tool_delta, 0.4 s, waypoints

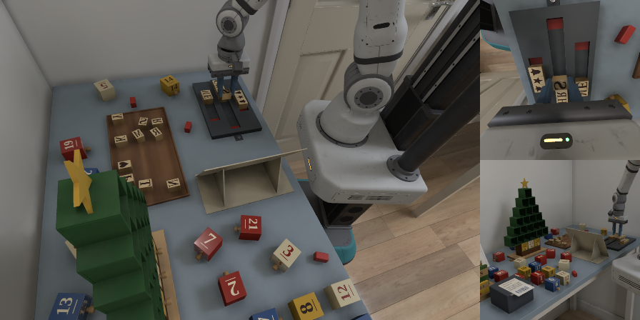R 18 538 674, 0 100 0, -95 0 -33, 29. Base. Camera 601, 9 79 60, 99 -11 0

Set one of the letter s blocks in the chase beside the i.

R500500511500500500471
